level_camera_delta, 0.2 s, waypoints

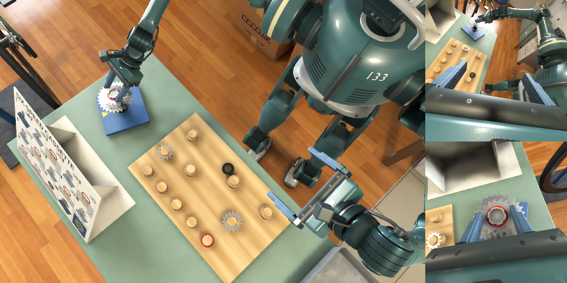R -305 941 491, -53 73 -43, -64 -1 77, 54. L 174 635 147, -49 53 70, 66 -30 69, 110. Base. Camera 1084, 2 95 32, 100 -2 0

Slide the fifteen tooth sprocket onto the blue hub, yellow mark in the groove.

R503491498500498500500 L500500500
